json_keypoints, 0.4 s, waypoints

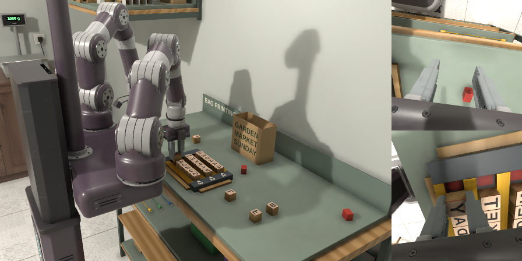R 340 131 875, -1 -1 -100, 100 1 -1, 29. L 272 339 916, 0 -1 -100, 4 100 -1, 52. Base. Camera -261 -966 1526, 49 78 -40, 85 -53 2
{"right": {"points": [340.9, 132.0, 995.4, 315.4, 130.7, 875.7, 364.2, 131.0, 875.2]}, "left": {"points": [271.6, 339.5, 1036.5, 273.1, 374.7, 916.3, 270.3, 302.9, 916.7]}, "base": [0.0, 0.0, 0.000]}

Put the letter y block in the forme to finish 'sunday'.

{"right": {"points": [337.7, 124.3, 990.8, 328.0, 125.5, 870.8, 348.0, 125.5, 870.8]}, "left": {"points": [272.3, 338.9, 1036.3, 272.7, 374.9, 916.3, 270.7, 303.1, 916.3]}, "base": [-0.1, 0.3, 0.000]}
